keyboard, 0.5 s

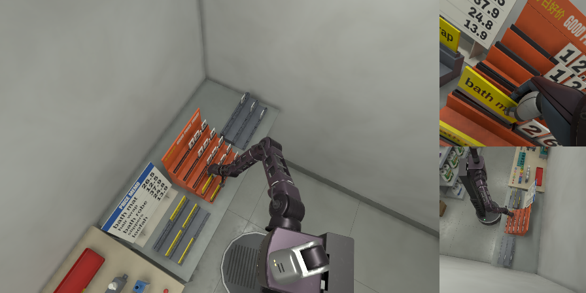R -56 1357 488, -13 99 -5, -84 -8 53, 0, tips 12 33 105, 21 45 106, 6 46 105, -9 36 47, -18 35 43. Base. Camera 1483, -1 90 45, 100 1 0

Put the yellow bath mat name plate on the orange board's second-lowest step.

> d1 f10 w1 i2 l1 x1
